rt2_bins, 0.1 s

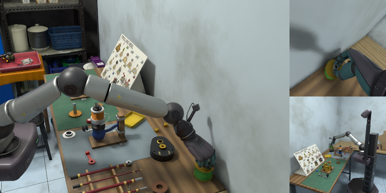R 817 -83 64, 18 18 -97, 71 -70 0, 14, tips 15 31 124, 24 61 125, 6 60 124, -10 40 63, -21 39 57. Base. Camera 532 -902 794, 6 87 -48, 100 -5 3

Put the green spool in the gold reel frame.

0 128 128 134 128 128 128 255 128 128 128 128 128 128 128 128 128 128 128 128 128 128 128 128 128 128
